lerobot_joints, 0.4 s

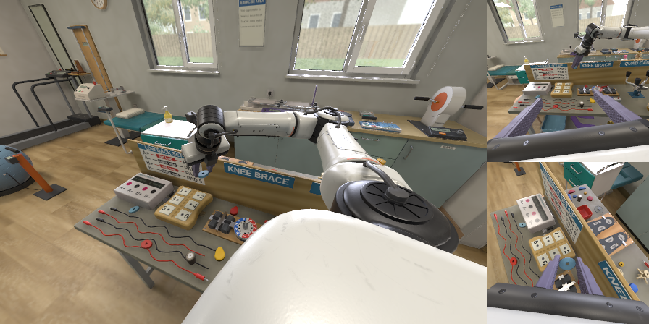R joints 86 76 -80 120 -116 84 68, 492 -397 239, 46 -21 -86, -41 -91 0, 41. L joints 18 28 0 132 -95 81 -19, 403 69 322, 30 -89 -35, -94 -34 6, 128. Torso joints 389. Base. Head -58 34. Camera 117 -75 597, 44 -70 -56, -85 -53 0
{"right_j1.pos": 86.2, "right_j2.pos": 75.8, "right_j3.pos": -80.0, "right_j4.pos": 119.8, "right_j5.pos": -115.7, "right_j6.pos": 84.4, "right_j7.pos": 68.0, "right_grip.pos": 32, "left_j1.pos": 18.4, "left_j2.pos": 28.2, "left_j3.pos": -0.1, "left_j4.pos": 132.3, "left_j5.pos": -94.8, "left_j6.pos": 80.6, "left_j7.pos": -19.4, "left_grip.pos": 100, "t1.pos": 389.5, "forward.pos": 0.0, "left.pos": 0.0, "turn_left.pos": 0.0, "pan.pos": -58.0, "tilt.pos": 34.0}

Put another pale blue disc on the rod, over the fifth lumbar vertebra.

{"right_j1.pos": 88.4, "right_j2.pos": 90.1, "right_j3.pos": -75.4, "right_j4.pos": 127.3, "right_j5.pos": -111.0, "right_j6.pos": 91.7, "right_j7.pos": 71.8, "right_grip.pos": 27, "left_j1.pos": 18.4, "left_j2.pos": 28.2, "left_j3.pos": -0.1, "left_j4.pos": 132.4, "left_j5.pos": -94.9, "left_j6.pos": 80.6, "left_j7.pos": -19.3, "left_grip.pos": 100, "t1.pos": 389.5, "forward.pos": -0.1, "left.pos": 0.0, "turn_left.pos": 0.0, "pan.pos": -57.9, "tilt.pos": 34.1}
